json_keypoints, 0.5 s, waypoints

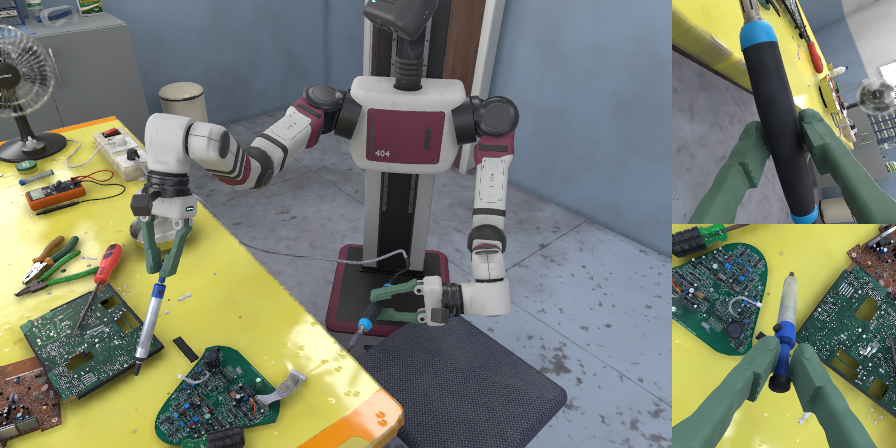R 634 -379 204, 42 -9 -91, -24 -97 -1, 9. L 508 -27 42, 2 -98 -19, -18 -19 97, 23. Camera 1185 -17 703, -81 -11 -57, -13 99 -1
{"right": {"points": [584.7, -368.4, 312.7, 638.0, -365.2, 204.3, 630.9, -393.4, 203.9]}, "left": {"points": [505.3, 91.0, 63.9, 504.4, -31.0, 62.6, 512.0, -22.9, 20.7]}}

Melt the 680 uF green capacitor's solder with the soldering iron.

{"right": {"points": [570.7, -354.8, 166.6, 661.7, -381.3, 92.3, 654.1, -399.8, 92.3]}, "left": {"points": [505.4, 91.1, 64.3, 506.3, -28.7, 51.6, 509.9, -24.9, 32.3]}}
